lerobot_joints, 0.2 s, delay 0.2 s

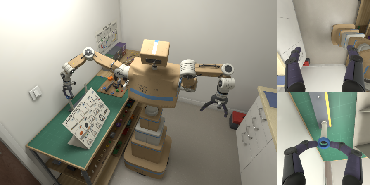R joints 5 116 -40 79 -46 29 11, 243 -719 165, 19 -7 -98, 28 96 -1, 29, tips 0 -23 130, 0 22 130. L joints 143 -13 81 114 84 55 -109, 222 454 385, 0 0 -100, 0 -100 0, 126, tips 0 75 146, 0 -74 147. Torso joints 525. Base. Camera 1068 236 1164, -72 -25 -65, -33 94 1
{"right_j1.pos": 5.2, "right_j2.pos": 115.5, "right_j3.pos": -40.5, "right_j4.pos": 79.3, "right_j5.pos": -45.5, "right_j6.pos": 29.1, "right_j7.pos": 10.7, "right_grip.pos": 23, "right_thumb_x.pos": 0.0, "right_thumb_y.pos": -23.4, "right_thumb_z.pos": 129.6, "right_index_x.pos": 0.0, "right_index_y.pos": 22.0, "right_index_z.pos": 130.4, "left_j1.pos": 143.2, "left_j2.pos": -13.3, "left_j3.pos": 80.5, "left_j4.pos": 114.5, "left_j5.pos": 83.8, "left_j6.pos": 54.8, "left_j7.pos": -108.9, "left_grip.pos": 100, "left_thumb_x.pos": 0.0, "left_thumb_y.pos": 74.5, "left_thumb_z.pos": 146.0, "left_index_x.pos": 0.0, "left_index_y.pos": -74.1, "left_index_z.pos": 146.5, "t1.pos": 524.7, "forward.pos": 0.0, "left.pos": 0.0, "turn_left.pos": 0.0}

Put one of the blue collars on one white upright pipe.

{"right_j1.pos": 8.8, "right_j2.pos": 113.3, "right_j3.pos": -44.6, "right_j4.pos": 80.9, "right_j5.pos": -42.7, "right_j6.pos": 25.5, "right_j7.pos": 11.1, "right_grip.pos": 11, "right_thumb_x.pos": 0.0, "right_thumb_y.pos": -20.5, "right_thumb_z.pos": 128.6, "right_index_x.pos": 0.0, "right_index_y.pos": 18.1, "right_index_z.pos": 128.9, "left_j1.pos": 143.2, "left_j2.pos": -13.3, "left_j3.pos": 80.5, "left_j4.pos": 114.5, "left_j5.pos": 83.8, "left_j6.pos": 54.8, "left_j7.pos": -109.0, "left_grip.pos": 100, "left_thumb_x.pos": 0.0, "left_thumb_y.pos": 74.5, "left_thumb_z.pos": 146.0, "left_index_x.pos": 0.0, "left_index_y.pos": -74.1, "left_index_z.pos": 146.5, "t1.pos": 524.7, "forward.pos": 0.0, "left.pos": -0.1, "turn_left.pos": 0.0}
